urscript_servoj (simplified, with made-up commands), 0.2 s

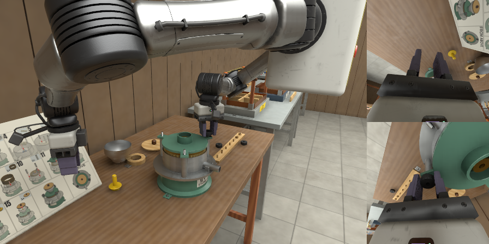R joints 50 9 -86 117 53 -103 142, 290 56 180, 0 0 -100, 64 76 0, 29. L joints 83 71 -109 95 86 -64 71, 464 484 189, 0 0 -100, 73 -69 0, 30. Torso joints 434. Base. Camera -71 789 505, 50 -79 -34, -84 -54 1
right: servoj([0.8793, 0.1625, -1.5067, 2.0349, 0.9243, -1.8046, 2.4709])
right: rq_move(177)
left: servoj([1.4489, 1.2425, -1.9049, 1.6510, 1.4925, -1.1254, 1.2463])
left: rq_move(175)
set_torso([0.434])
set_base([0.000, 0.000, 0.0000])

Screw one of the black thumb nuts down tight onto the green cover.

right: servoj([0.8669, 0.1612, -1.4969, 2.0363, 0.9061, -1.8143, 2.5882])
right: rq_move(255)
left: servoj([1.4490, 1.2415, -1.9046, 1.6491, 1.4929, -1.1254, 1.2455])
set_base([0.000, 0.000, -0.0001])
